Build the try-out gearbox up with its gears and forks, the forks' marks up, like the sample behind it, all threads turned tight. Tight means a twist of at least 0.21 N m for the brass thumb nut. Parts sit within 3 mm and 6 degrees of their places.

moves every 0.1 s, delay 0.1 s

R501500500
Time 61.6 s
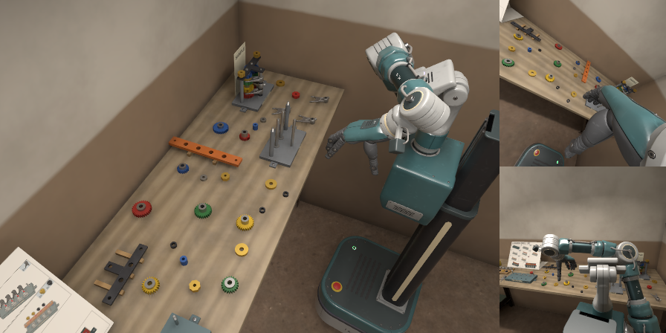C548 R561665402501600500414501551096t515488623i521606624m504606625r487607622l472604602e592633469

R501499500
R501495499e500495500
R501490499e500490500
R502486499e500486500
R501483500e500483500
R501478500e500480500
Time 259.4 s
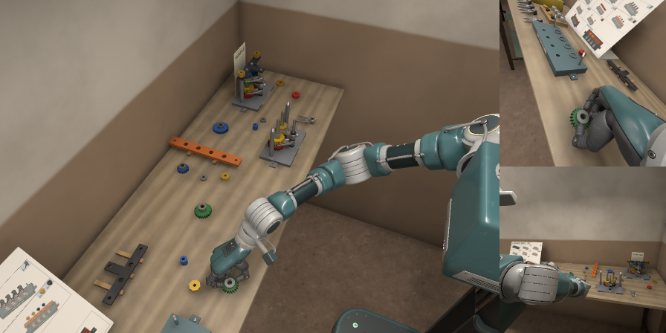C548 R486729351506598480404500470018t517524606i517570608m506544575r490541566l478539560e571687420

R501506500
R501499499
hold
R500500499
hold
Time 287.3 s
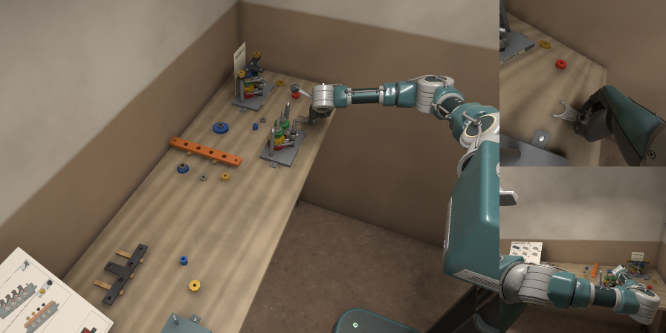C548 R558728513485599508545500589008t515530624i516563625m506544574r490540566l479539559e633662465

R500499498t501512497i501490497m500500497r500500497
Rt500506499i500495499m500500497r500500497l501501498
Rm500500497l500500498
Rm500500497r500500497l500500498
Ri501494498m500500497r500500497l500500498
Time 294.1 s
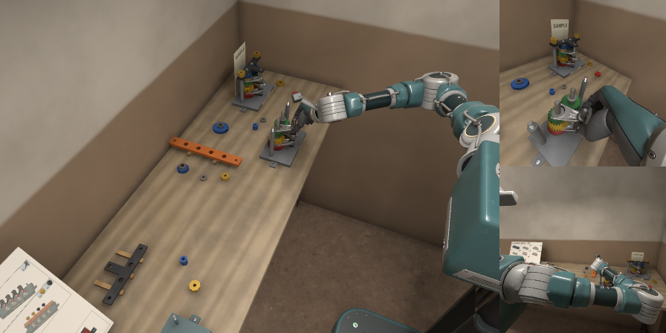C548 R535706479459591504509499600007t514532624i516563625m506545563r490543556l478542551e635659466

R501500498500489501500
R500500498500497500500
R500500497500506500500
R499500497500511500500
R500500497500511500500
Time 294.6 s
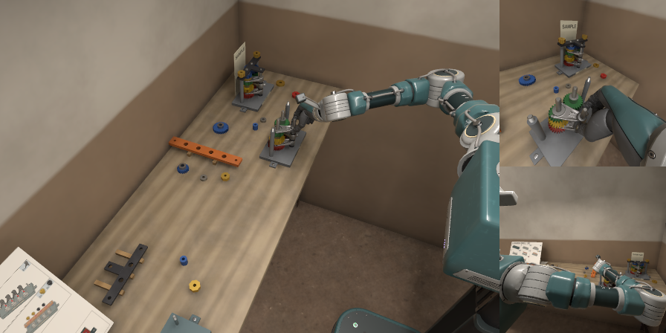C548 R536707479458591501501499600007t515532624i516563625m506545563r490543556l478542551e637657466

R500500497500503500500
R500501498500495500500
R501501498500494500500
R500502498500497500500t502509497i501488496
Rt500503499i500496499
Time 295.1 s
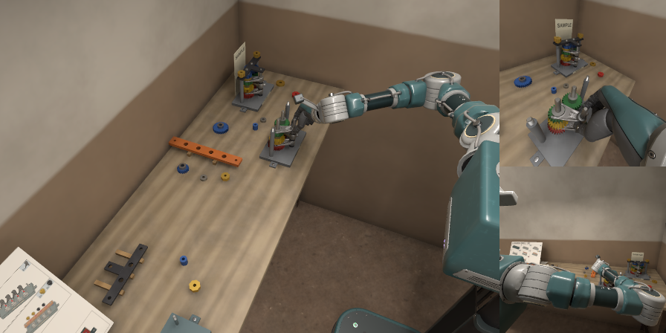C548 R536708479458591502504499600007t515532624i516563625m506545563r490543556l478542551e636659466

Rt499500500i500501500
Rt500499500i501501500
Rt500498500i501501500
Rt500497500i500501500
Rt500494500i500504500m500499502r500499501l500499501
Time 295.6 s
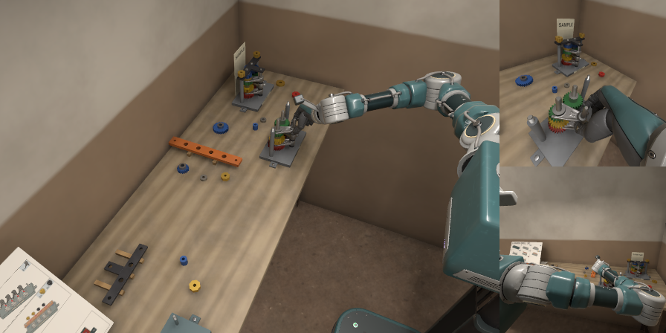C548 R535708478458591502503499600010t514531624i516566626m506545563r490543556l478542551e636659466

Rt500494500i499505499m500499505r500498504l500500503
R501499499i499504500m500498507l500499504
Ri500501500m500499507r501498504
Rm500500506r500499505l501498504
Rt501499501i500499500m500500502
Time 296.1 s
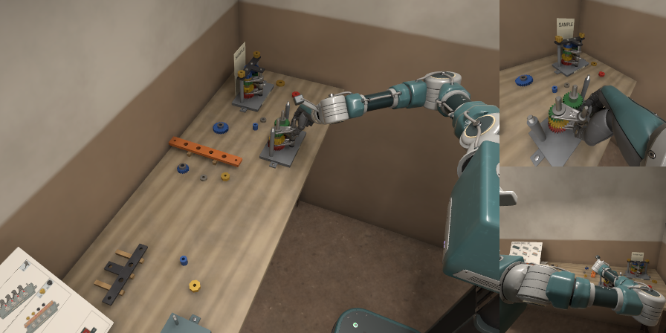C548 R535708478458591502503499600018t514524624i515571625m506543570r490540561l478541555e637659466

Rm500500502r500501503l501499503
Rr500500502
Rl500500501
R501498498m500501501r500500501l500500501
R501490498
R500482499
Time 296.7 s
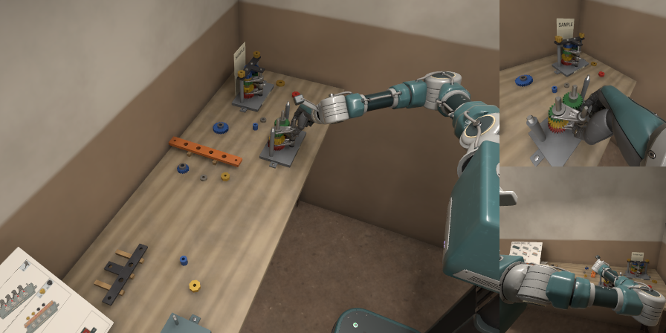C548 R535708478458591502503499600019t515523625i515571625m506543574r490540566l478539559e637659466

R500485499
hold
hold
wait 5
Rt500499500i500501500
Rt500492501i499510501
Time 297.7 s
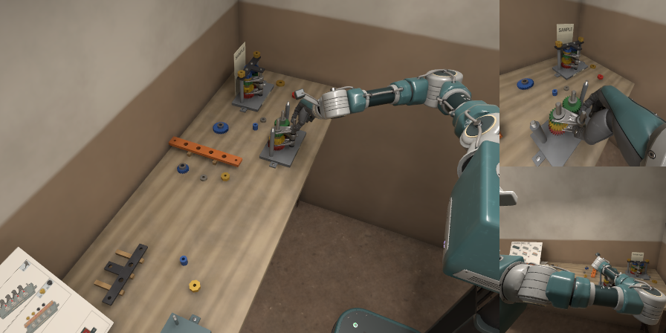C548 R535703478458591502503499600019t515523625i515571625m506544574r490540566l478539560e637657466

Rt500479501i500519501
Rt500473500i500528499
Rt500473497i501521498
Ri500515497
hold
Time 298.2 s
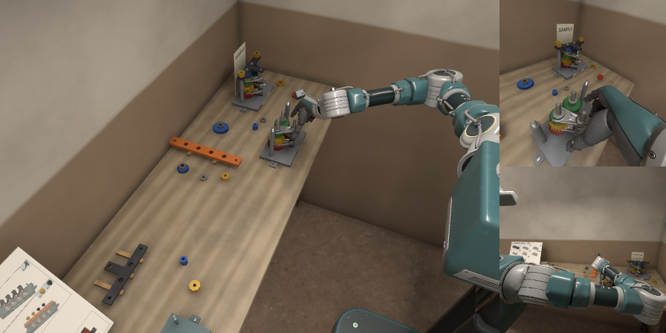C548 R535703478458591502503499600065t515493624i515601625m506544574r490540566l478539560e637657466

Ri500503499
hold
R501493499t500510502i500495502
R502482501t500516501i500490501
R510479512500498498500t500515498i500485500
R523488529500497496500t500511494i500487496
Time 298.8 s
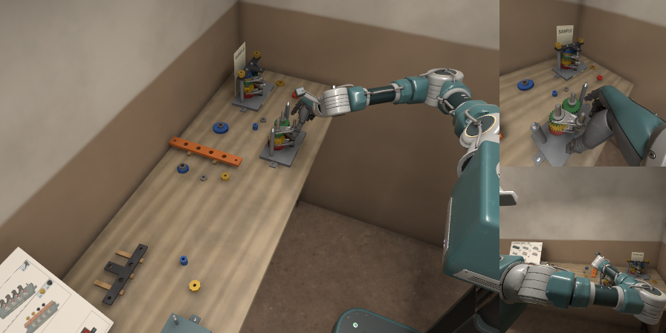C548 R536700479458591502503499600060t515497625i515600625m506544574r490540566l478539560e637656466

R531500544500496494500t500510487i500488488
R531508551500495493500t501510485i501488484
R524515553500495493500t500505491i501491488
R515522553500495493500t500505494i500497494
R507528550501496493500t499500500i499502500e489510501
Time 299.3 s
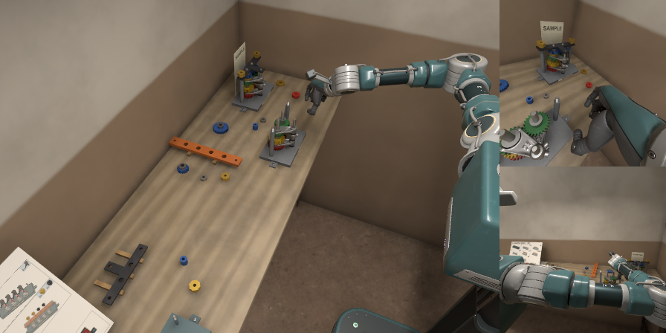C548 R549701501468595498496500600031t516515609i516577609m506544574r490540566l478539560e648645467

R501532546501497494500t501505498i501497499m500500499r500500499l500500499
R498529540501497496500t500501500i500500499m499500500r500500499l501500500
R497526532501498497500t500501501i500497499m500500499l500500499
R498518522501499498500t500500499i499500500m500500501r500500501l500500501
R498512513501499498500i500499500
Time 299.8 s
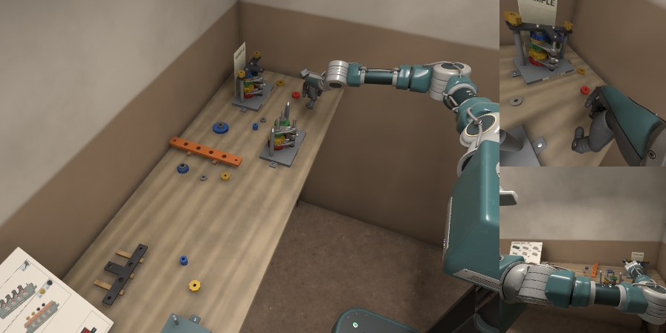C548 R550716525477597497489501599027t516518608i516576607m506544574r490540565l479539559e639653467

R499505506
hold
R500499499
hold
hold
B502498500
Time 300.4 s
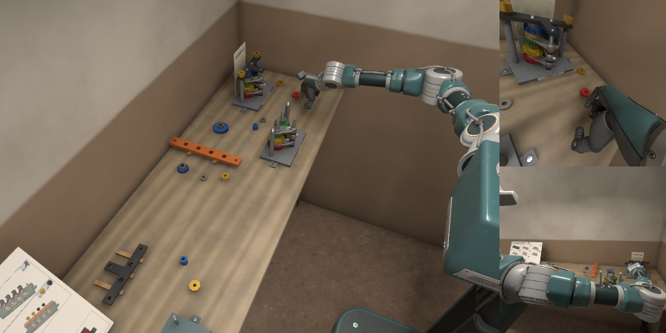C548 R550720529479598497488500599026t516518606i516575607m506544575r490540566l478539560e636656467

B508491500
B517480500
B526470500
B533463501
B536460501
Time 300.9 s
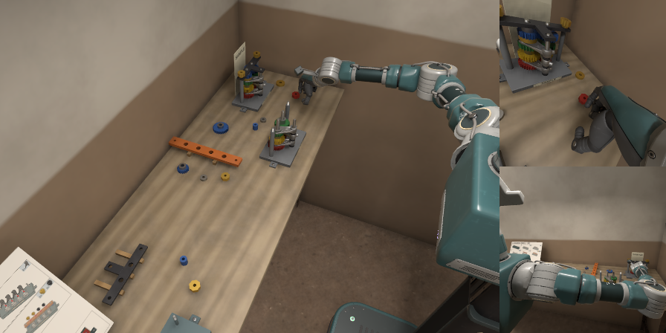C548 R547719537479598497488500599026t516518606i516575607m506544575r490540566l478539560e633656475

B536460501
B533463500
R502497496 B528469500
B521477500
B511487500
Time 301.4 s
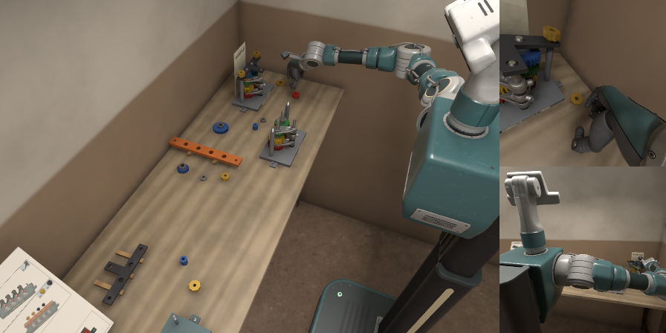C548 R538720563479598497488501599026t516518606i516575607m506544575r490540566l478539560e625656501

hold
hold
hold
hold
hold
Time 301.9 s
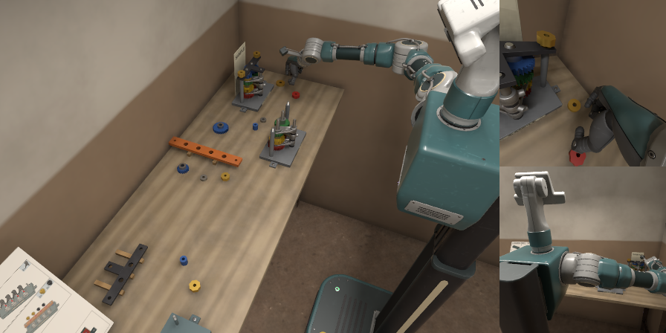C548 R537719566479598497488500599026t516518606i516575607m506544575r490540566l478539560e624655505

hold
hold
hold
hold
hold
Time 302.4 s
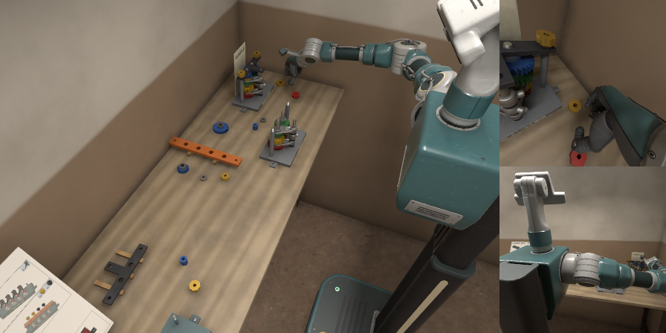C548 R537720567479598497488500599026t516518606i516575607m506544575r490540566l478539560e623656505

hold
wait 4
R494505509
R488512519
R486520522
R488523519501501500500
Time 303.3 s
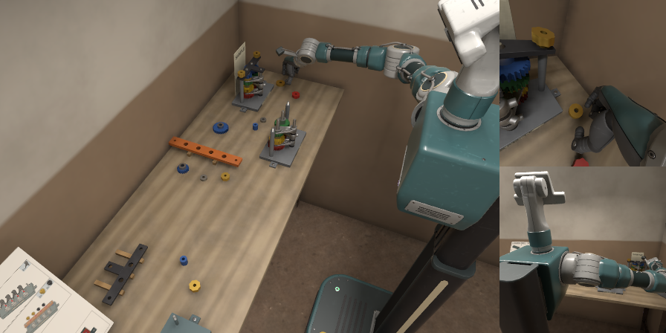C548 R534723572479598497488501599026t516518606i516575607m506544575r490540566l478539560e618659504

R493520511
R499514503
R502506499501500500500
R501502499
hold
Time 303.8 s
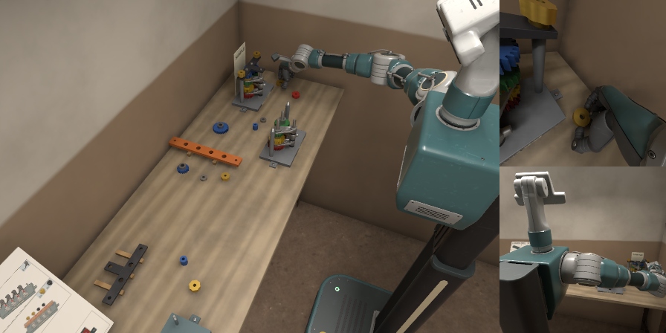C548 R531732577479598497488500599026t516518606i516575607m506544575r490540566l478539560e609664502

R500499498
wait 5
R501498498
hold
hold
hold
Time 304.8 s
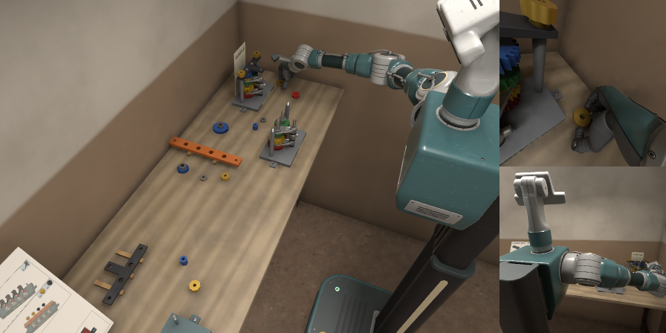C548 R531732576479598498489500599026t516518606i516575607m506544575r490540566l478539560e609664502

R501500499
R501502499
R500504499
R500505498
R501505498
R501499498t501500500
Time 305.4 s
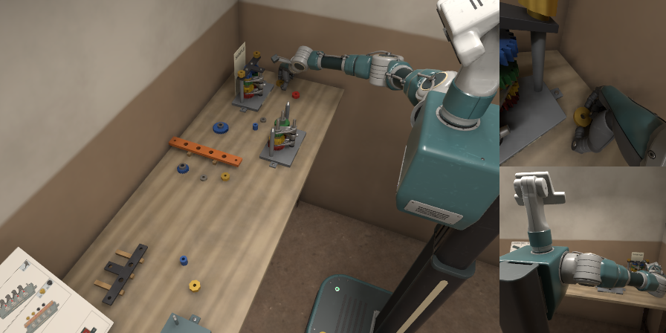C548 R531733577479598498489500599026t516518606i516575607m506544575r490540566l478539560e608665502

hold
hold
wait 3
Ri500498500
Rt500504500i501495500
hold
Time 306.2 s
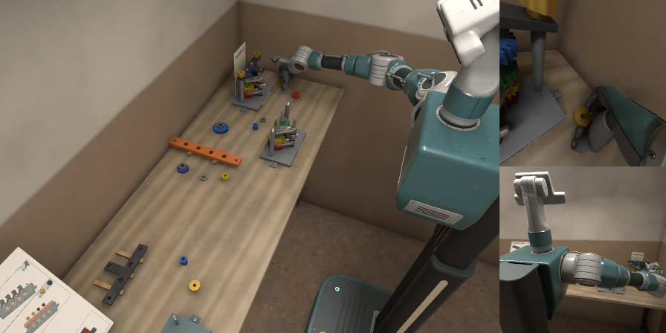C548 R531733577479598497489500599026t517518606i516575607m506544575r490540566l478539560e608665502

Ri500495500
Rt500498500i500499500m500500499
Rt500502500i501497499m500500498r500500498l501500498
Rt500506499i501494498m500500497r500500497l501500497
Ri501494498m500500497r500500497
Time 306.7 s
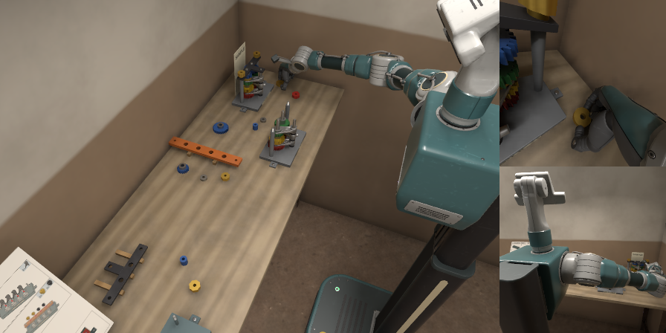C548 R531733577479598497489500599022t517520606i517570608m506544574r490540566l479539560e608665502

Rt500508498i501492497m500500497r500500497l501500497
Rt501505499i501494499m500500497r500500497
Rt500504499i500496499m500500497r500500497l500500498
Rm500500497r500500497l500500498
Rm500500497l500500498
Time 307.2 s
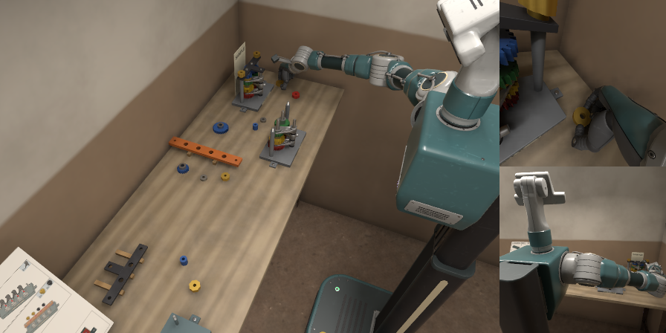C548 R531733577479598497489500599020t517522607i517570608m506544569r490540561l479539555e608665502

R500498498t500503499m500500497r500501498l500501498
R501488496500499500500
R502475492501497500500
R506465478501490500500m500501499r499501499l500501499
R508461459500481500500i501495498
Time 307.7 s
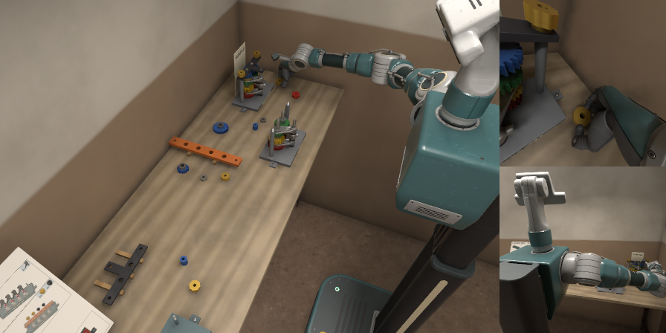C548 R531729576480598497487500599020t517522607i517570608m506544565r490541558l479540553e611663503

R510459447500475500500t500504498i501494498r500501499
R510459443500473500500t500505498i501493498m500500499r500501499l500501499
R509461442500472500500t500506498i501492498
R508462442499471500500t500507497i501491497m500500499r500501499
R506464441499470500500t500508497i502490496r500501499
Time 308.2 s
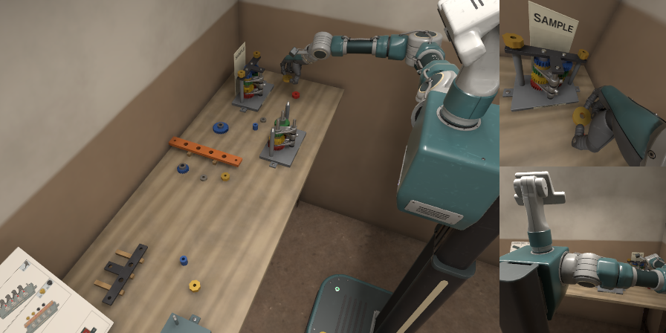C548 R536709551482598490448499585020t517522607i517570608m506545564r490542557l478542551e634646505

R504465440499469500500m500500499
R500469439500469500500
R496474440500468500500
R491480442499468500500
R487484445499468500500
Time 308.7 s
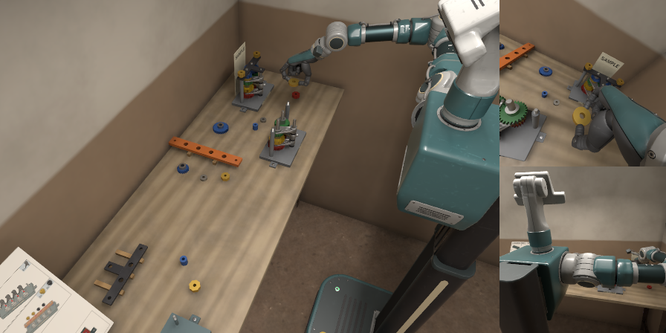C548 R537693520491598483411500546020t517522607i517570608m506545563r490543556l478542551e644633503

R483490446499468500500
R480494447500468501500
R478498448500469501500e468530506
R478499451500470500500e462530505
R481503457500474500500
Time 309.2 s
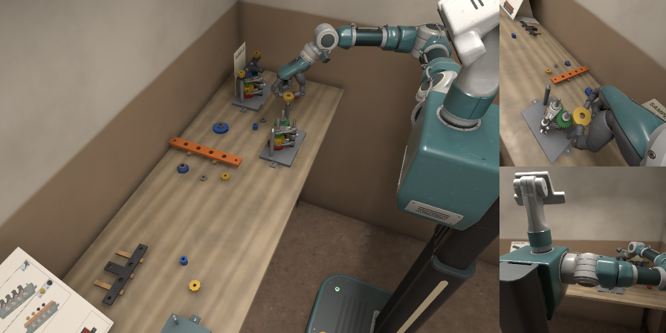C548 R529689492502598480401499490020t517522607i517570608m506545563r490543556l478542551e634644505

R486507465499479500500
R492510478499487500500
R497511489500494500500
R500510496
R501506498
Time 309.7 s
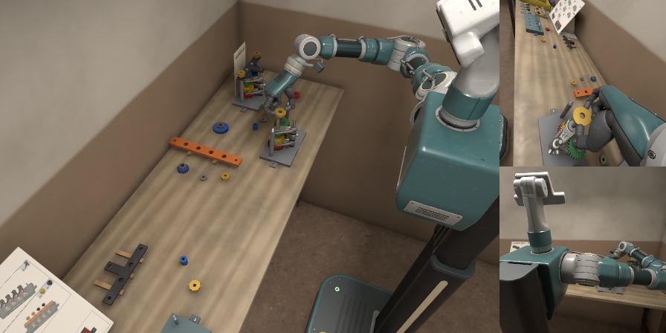C548 R523693478508598481409500459020t517522607i517570608m506545563r490543556l478542551e621654506

R500503499
R500502499
R500502499
R500502499
hold
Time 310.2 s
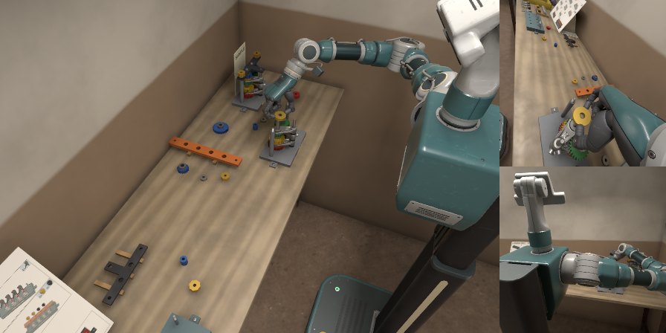C548 R523695478508598481409500459020t517522607i517570608m506545563r490543556l478542551e621655505

R501501498
hold
hold
hold
R500500499
R499501500
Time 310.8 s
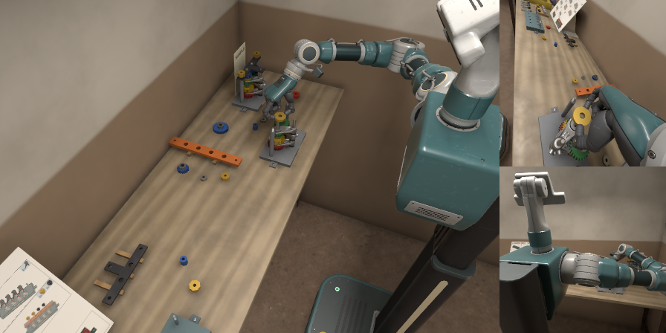C548 R523696478508598481409499459020t517522607i517570608m506545563r490543556l478542551e621655505

R499502501
R499503502
R499503502
R499503500
R500503498
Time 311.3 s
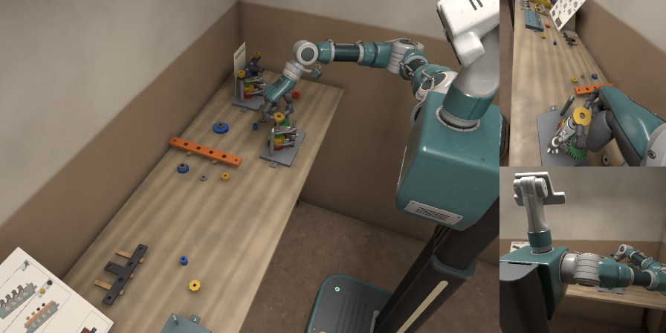C548 R522698479508598481409500459020t517522607i517570608m506545563r490543556l478542551e620656505

R501502498
R501502499
R500502499
R500502498
R501503498
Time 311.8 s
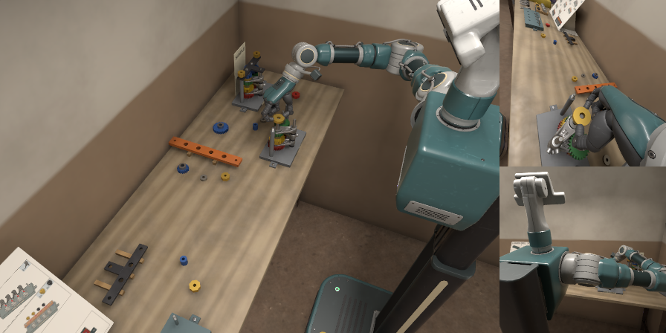C548 R522699479508598481409500459020t517522607i517570608m506545563r490543556l478542551e620656505

R501503499
hold
hold
hold
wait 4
R501508498
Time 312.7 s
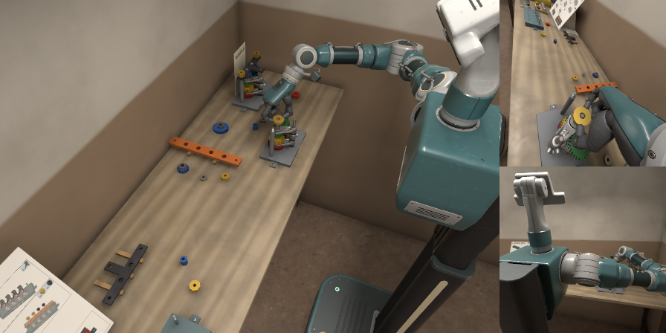C548 R522700479508598481409500459020t516523607i517570608m506545563r490543556l478542551e620657505

R501515498
R501517498
R501514498
R501512498
R501509498t501506498i501493498
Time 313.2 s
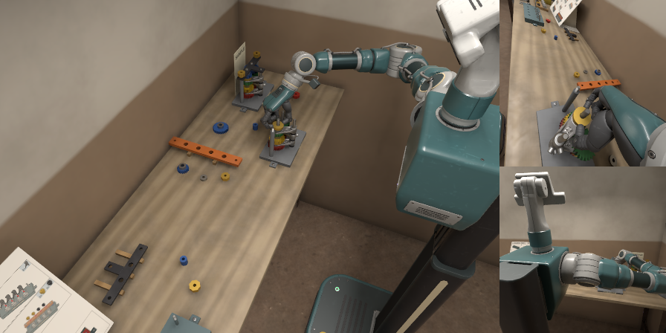C548 R522707479508598481409499459020t516523607i517570608m506545563r490543556l478542551e620658504

R501505498t500502499i500497499
Rt500499500i500501500
Rt500498500i500501500
Rt500497500i500502500
Rt500497500i500502500
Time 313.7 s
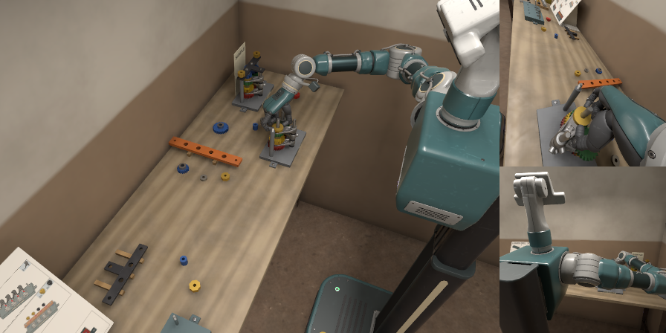C548 R522709479508598481409500459022t516521607i517571608m506545563r490543556l478542551e620659504

Rt500496500i500504500
Rt500498500m500500502r500499501l500499501
Rm500499506r500498504l500500503
Rm500498507r500499503l500499504
Rm500499507r500499507l501497504
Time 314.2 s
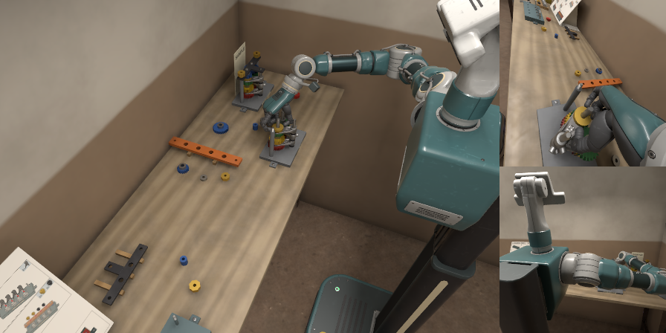C548 R522709479508598481409500459027t516518607i517576608m506544567r490541559l478542553e620659504

Ri499500499m500500505l501498504
Rt500501500m500501504l501499503
R500497499t500503500i500497500r500500503l500500503
R501487499t501505500i501495500
R500475499
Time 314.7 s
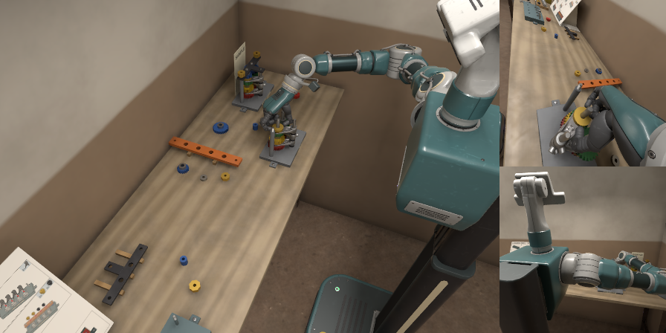C548 R522709479508598481409500459024t516519607i516574608m506544574r490540566l478539559e620659504

R496465501500502500500i501495500
R489465506500504500500i500497500
R473484516500508500500t500501500
R458507525500512500500
R451521529500514500500t500502499i501497499m500500499r500500499l501500499e460516493
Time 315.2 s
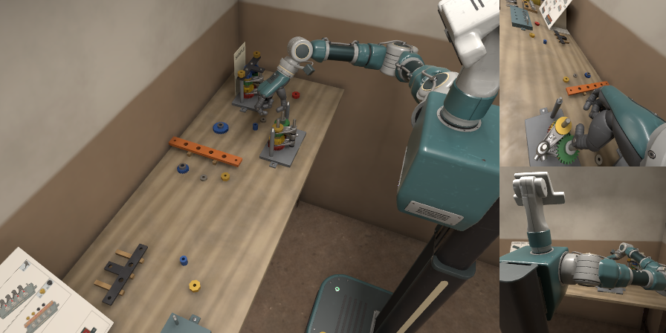C548 R514697484506598480406499467018t517523607i517568608m506544574r490540566l478539560e616658505

R450523530501514500500t500502500i500499500m500500501l501500500e458511492
R451522530501514500500t500502499i500498499m500499500e456511489
R451522529501515500500t500501500i499501500m500500501e454511486
R453523528501514500500e453507484
R457523526501513501500
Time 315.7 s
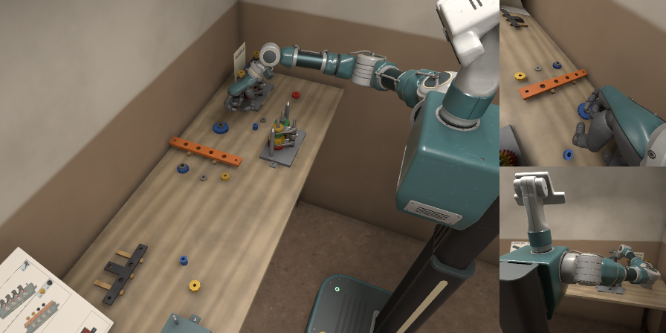C548 R488708500503598479400501492014t517526606i517567607m506544574r490540566l479539559e593664500

R467523520501510501500
R478523513501508500500
R489519507
R496514502
R500508499
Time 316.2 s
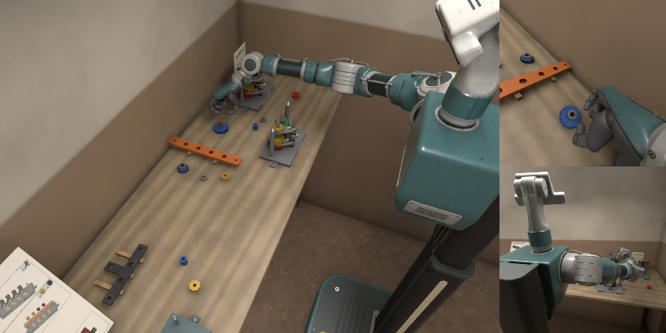C548 R474720508500598479400501505015t517526606i517568607m506544575r490540566l479539559e576666492

R501504499
hold
hold
hold
R498504493
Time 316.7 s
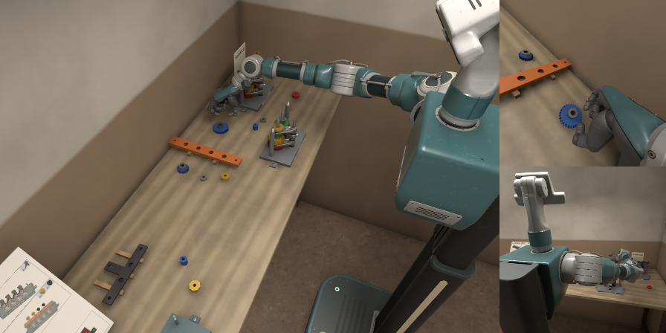C548 R474721508499598479400501505015t517526606i517568607m506544575r490540566l479539559e576667491

R495510489501500501500
R494515488
R495515490
R498512494
R500508497
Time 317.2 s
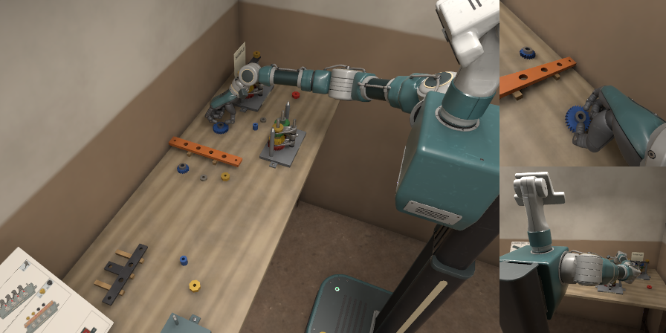C548 R472728504499598480400500505015t517526606i517568607m506544575r490540566l479539559e574670489

hold
hold
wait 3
R501498498
hold
hold
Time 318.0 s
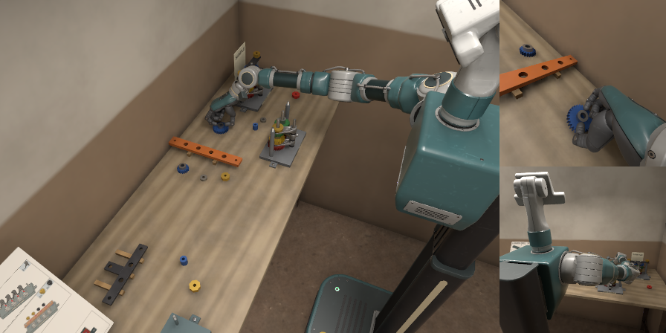C548 R472729504499598480400500505015t517526606i517568607m506544575r490540566l479539559e573671488

hold
R501500499
R501503499
R501505499499501500500
R501505498
R501504498
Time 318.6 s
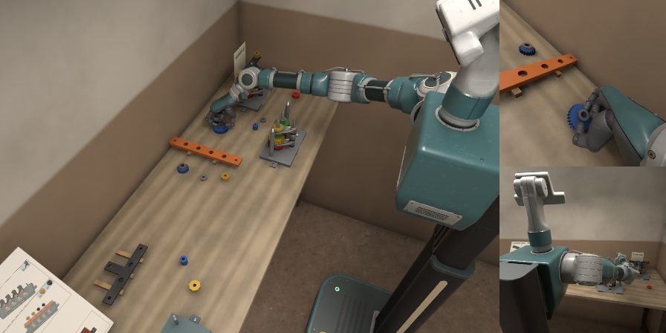C548 R472731504499598479400500506015t517526606i517568607m506544575r490540566l479539559e573671488

R501499498
Rt500499501
hold
hold
hold
hold
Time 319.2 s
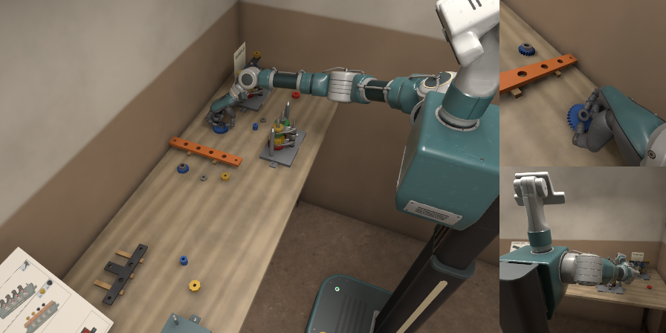C548 R472730504499598479400500506015t517526606i517568607m506544575r490540566l479539559e573671488

Rt500505501i500496501
Rt500505500
Ri500495500
Ri500500499
hold
Rt500501499i501495498m500500499
Rt501505497i502490496m500500497r500500497l500500498
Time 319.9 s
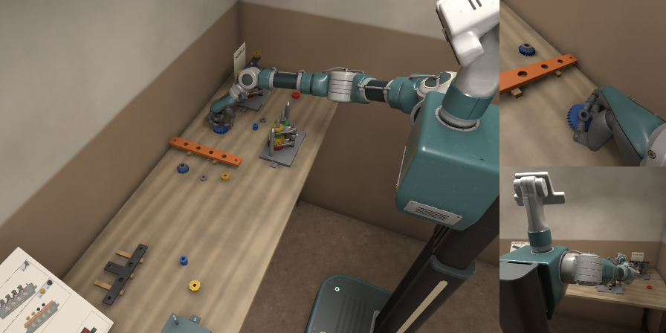C548 R472731504499598479400500506009t517530606i517566608m506544575r490540566l479539559e573671488

Rt501508496i502487495
Rt501509496i502489495m500500497r500500497l501500497
Rt501511496i502488495m500500497r500500497
Rm500500497l501501498
Rm500500497r500500497l500500498
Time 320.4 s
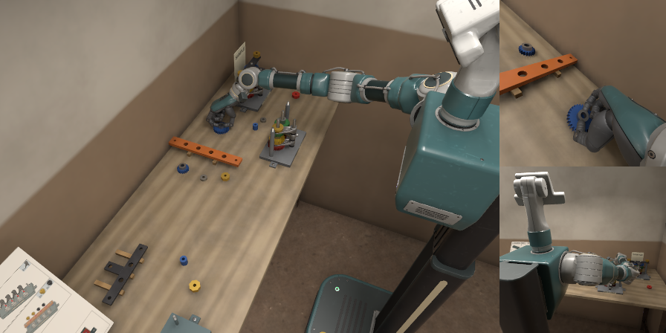C548 R472730504499598479400500506008t518530606i518563608m506544570r490540562l479539556e573671488

Rm500500497l500500498
Rm500500497r500500497l500500498
R501497498
R501486498m500500497r500501498l500501498
R501471498
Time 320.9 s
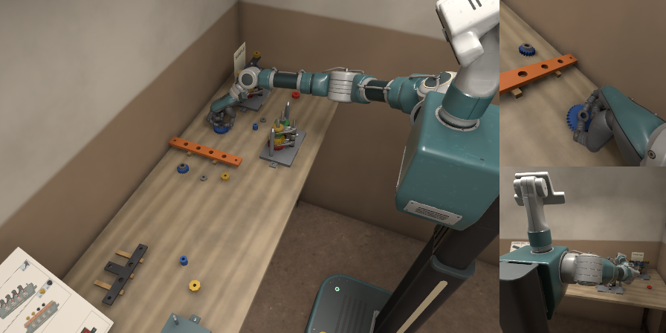C548 R472730504499598479400500506008t518530607i518563608m506544565r491540558l479540553e573671488

R502455499
R504447497500499500500m500501499r499501499l500501499
R515447494500496500500
R529452490500492500500
R546464487500488500500r500502499e540490521
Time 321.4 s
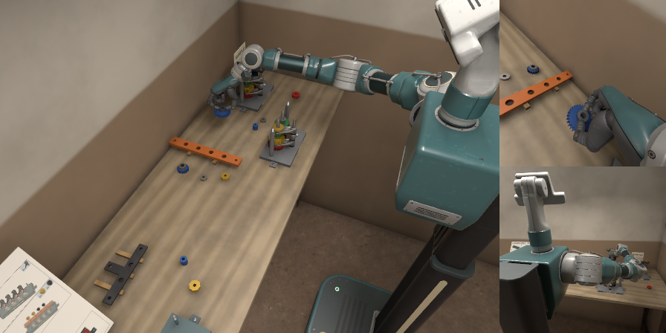C548 R476707503499598479400500502009t518530607i518563608m506545563r490542556l478541551e578665494

R557473483500484500500e548491520
R562480481500483499500e551493516
R562481481500483499500e550490513
R561482481499483499500e549487510
R558483482499484500500e546485507
